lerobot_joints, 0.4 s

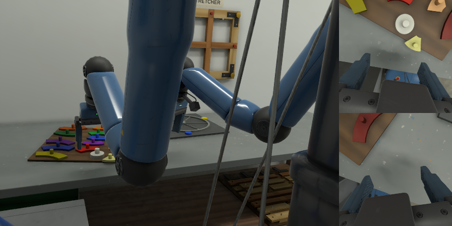R joints -29 20 98 1 -106 -3, 521 27 90, 18 11 -98, 53 -85 0, 94. L joints 8 6 117 2 -111 -7, 482 265 90, 21 0 -98, 0 -100 0, 94. Torso joints 689. Base. Camera -367 380 409, 90 -36 -26, -36 -93 4
{"right_j1.pos": -28.6, "right_j2.pos": 20.0, "right_j3.pos": 97.5, "right_j4.pos": 0.6, "right_j5.pos": -105.6, "right_j6.pos": -3.0, "right_grip.pos": 100, "left_j1.pos": 7.8, "left_j2.pos": 5.7, "left_j3.pos": 117.5, "left_j4.pos": 1.7, "left_j5.pos": -111.2, "left_j6.pos": -7.0, "left_grip.pos": 100, "t1.pos": 688.7, "forward.pos": 0.0, "left.pos": 0.0, "turn_left.pos": 0.0}

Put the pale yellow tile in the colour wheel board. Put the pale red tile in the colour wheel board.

{"right_j1.pos": -28.6, "right_j2.pos": 20.4, "right_j3.pos": 98.2, "right_j4.pos": 0.6, "right_j5.pos": -106.7, "right_j6.pos": -3.0, "right_grip.pos": 100, "left_j1.pos": 7.8, "left_j2.pos": 6.1, "left_j3.pos": 118.1, "left_j4.pos": 1.7, "left_j5.pos": -112.3, "left_j6.pos": -6.9, "left_grip.pos": 100, "t1.pos": 675.8, "forward.pos": 0.0, "left.pos": 0.0, "turn_left.pos": 0.0}
